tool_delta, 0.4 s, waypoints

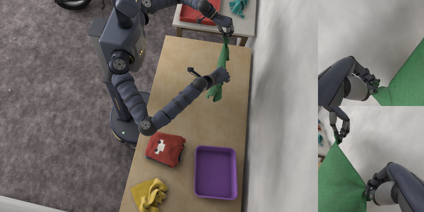R 305 1135 740, 37 89 28, 71 -47 53, 0, tips 15 43 124, 21 54 126, 3 49 126, -13 47 122, -27 49 110. L 371 1136 1024, 39 88 -26, -74 47 48, 0, tips 16 -39 125, 22 -53 127, 4 -53 126, -13 -47 122, -28 -49 109. Base. Camera 2382, -2 89 45, 100 2 0

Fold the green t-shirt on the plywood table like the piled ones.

R500515469500500500501t504534481i499478490m502489493r500500500l500500500 L501483469500500500500t504463481i497523489m500510494r500500500l500500500 B500500500
